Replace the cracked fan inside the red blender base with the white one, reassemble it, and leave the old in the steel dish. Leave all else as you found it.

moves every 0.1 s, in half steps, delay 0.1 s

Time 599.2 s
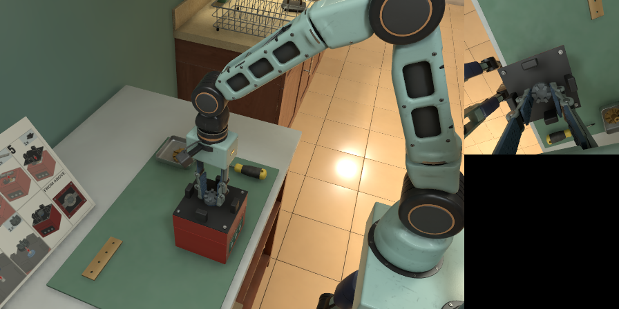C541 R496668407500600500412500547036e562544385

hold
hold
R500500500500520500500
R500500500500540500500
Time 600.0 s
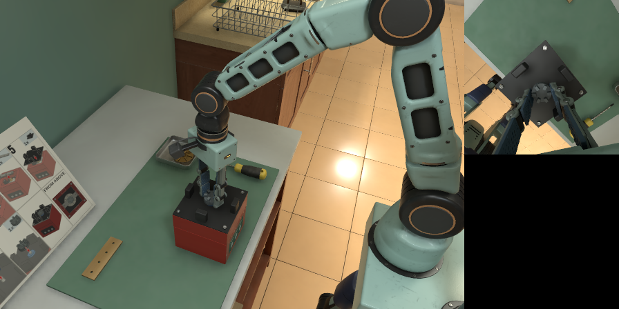C541 R496668407500600500432500573036e561544383

hold
R500500500500504500511
hold
hold
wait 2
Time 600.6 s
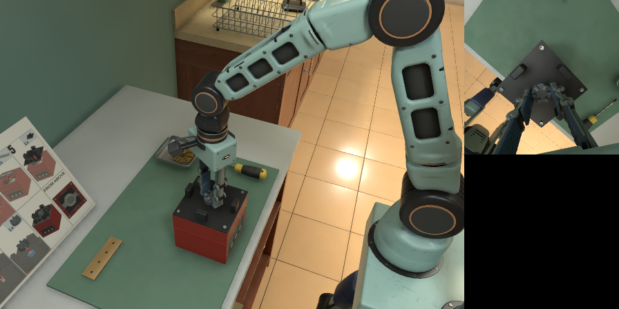C541 R496668407500600500437500578036e561544383

hold
hold
hold
hold
hold
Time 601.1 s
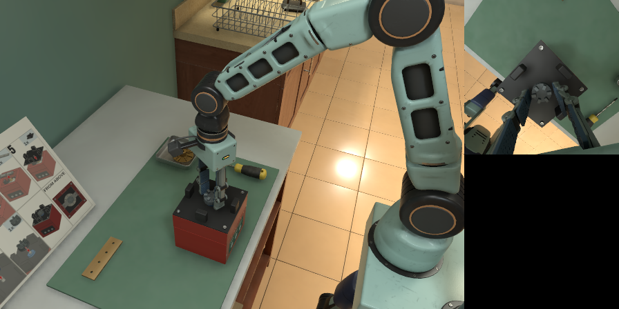C541 R496668407500600500439500579047e561544383

R500480500
R500462500
R500470500e514492486
Re499498481
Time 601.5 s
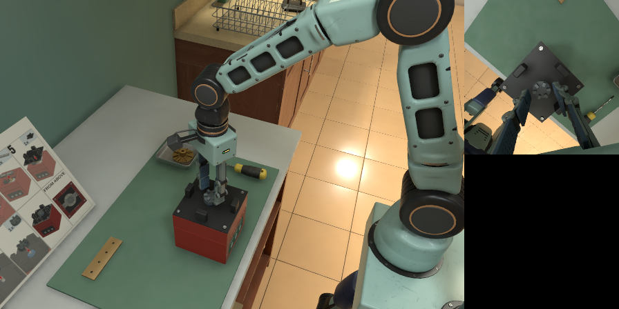C541 R496663407500600500439500579047e563543382

Re493500477
Re491500478
Re491500478
Re491502476
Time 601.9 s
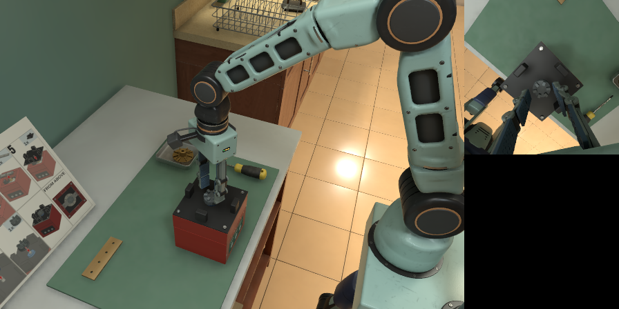C541 R496663407500600500439500579047e562543378

R511482502500486500533
R530450505500460500500
R557428508501436502500
R582422511500420500500
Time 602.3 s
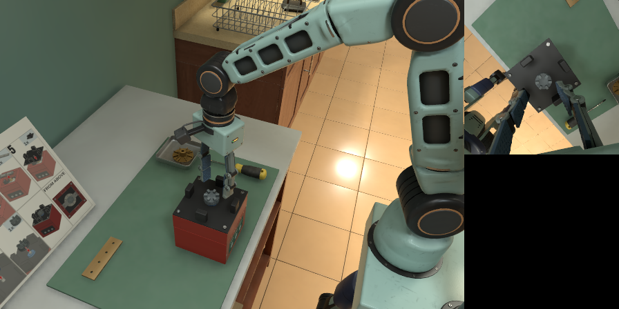C541 R501656408500600500424500565067e566541375

R597430512499416498500
R599442513499418498500
R583462510499440498500
R559484509501472497500
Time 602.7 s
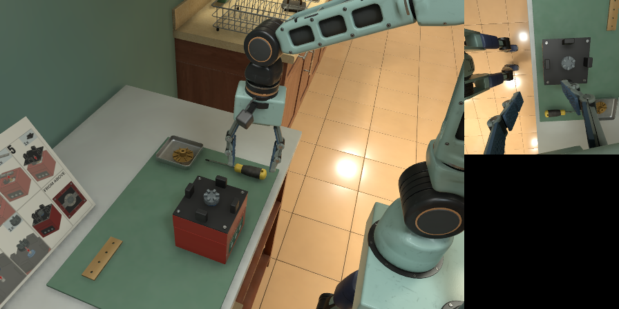C541 R521641410499600500400499510080e590536373

R532502505
R512508504
R503508501499502498500
R500504500
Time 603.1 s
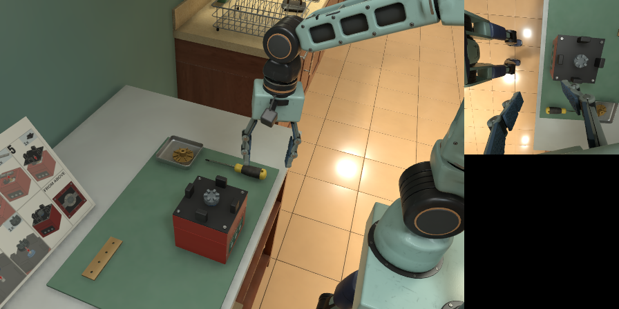C541 R528641411500600500400500503080e598535371

hold
hold
hold
hold
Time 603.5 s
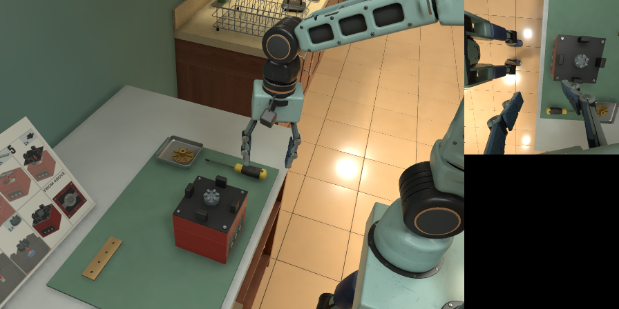C541 R528642411500600500400500504080e597535371

hold
hold
hold
hold
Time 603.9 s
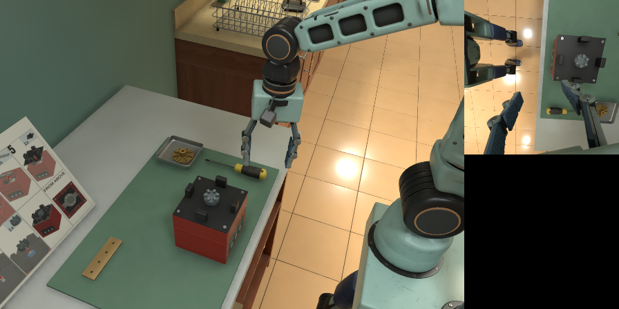C541 R528642411500600500400500504080e597535371

done
